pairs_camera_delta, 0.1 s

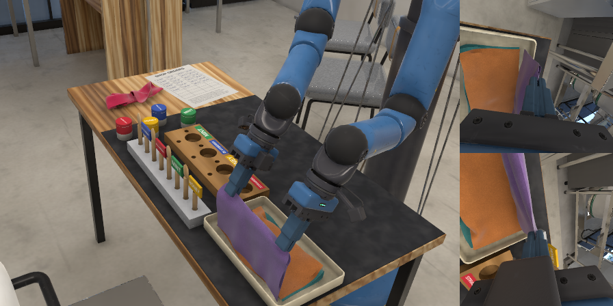R 7 81 1070, -47 85 25, -70 -19 -69, 2. L 107 174 938, -47 84 25, -70 -19 -68, 1. Base. Camera 790, 6 -83 -56

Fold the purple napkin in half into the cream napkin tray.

R: position x=+4 y=+7 z=+9 rotation rx=-0.4 ry=-0.2 rz=+0.3 grip=-1 | L: position x=+5 y=+7 z=+9 rotation rx=-0.7 ry=-0.6 rz=-0.1 grip=-1 | base forward=+0 left=+0 turn_left=+0.0
